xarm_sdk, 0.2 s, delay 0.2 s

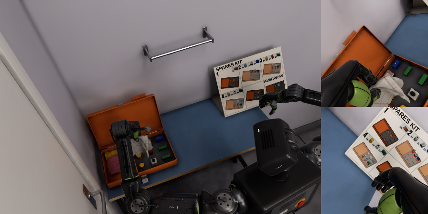R 393 -303 105, 5 3 -100, 100 5 6, 46, tips 15 17 124, 21 77 125, 4 77 125, -12 78 122, -28 80 109. L 495 386 213, 1 2 -100, -87 49 0, 0, tips 15 -39 123, 21 -54 125, 5 -53 124, -13 -49 122, -27 -51 110. Base. Camera -305 486 1152, 69 -21 -69, -42 -89 -15
right.set_servo_cartesian([392.8, -303.0, 104.7, 176.8, -1.5, 92.7])
right.set_gripper_position(404)
right.move_thumb(15.1, 16.7, 124.3)
right.move_index(21.0, 77.3, 125.4)
right.move_middle(3.8, 77.3, 125.3)
right.move_ring(-12.4, 77.5, 121.8)
right.move_little(-27.8, 79.6, 108.9)
left.set_servo_cartesian([494.8, 386.1, 212.6, 179.8, 1.2, -119.6])
left.set_gripper_position(0)
left.move_thumb(15.1, -39.4, 122.7)
left.move_index(21.0, -53.9, 124.9)
left.move_middle(4.7, -53.1, 124.4)
left.move_ring(-12.6, -49.1, 122.0)
left.move_little(-27.5, -51.2, 109.6)
base.move(0.0, 0.0, 0.0)

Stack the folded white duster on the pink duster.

right.set_gripper_position(405)
right.move_thumb(15.2, 16.4, 124.3)
right.move_index(21.0, 77.4, 125.4)
right.move_middle(3.9, 77.4, 125.3)
right.move_ring(-12.4, 77.6, 121.7)
right.move_little(-27.8, 79.8, 108.9)
left.set_servo_cartesian([505.4, 458.6, 201.2, 179.6, 2.6, -109.4])
left.move_thumb(16.7, -49.7, 119.0)
left.move_index(20.4, -46.1, 121.9)
left.move_middle(4.3, -50.7, 123.1)
left.move_ring(-12.6, -49.3, 122.0)
left.move_little(-27.4, -51.1, 109.6)
